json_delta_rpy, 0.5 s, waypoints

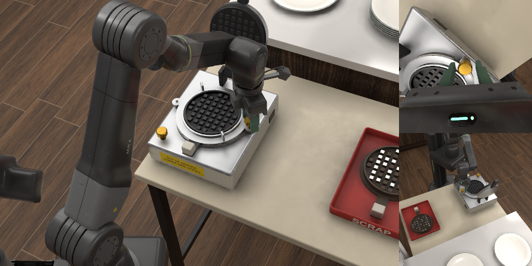R 459 -330 885, 0 0 -100, -92 -39 0, 42. Base. Camera -493 -367 2047, 61 11 -78, 6 -99 -9

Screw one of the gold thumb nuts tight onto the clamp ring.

{"arm": {"position": {"x": 0.5, "y": 0.2, "z": 0.1}, "rotation": {"roll": 0.1, "pitch": 0.1, "yaw": 22.0}, "grip": 0.17}, "base": {"forward": 0.0, "left": -0.1, "turn_left": 0.0}}
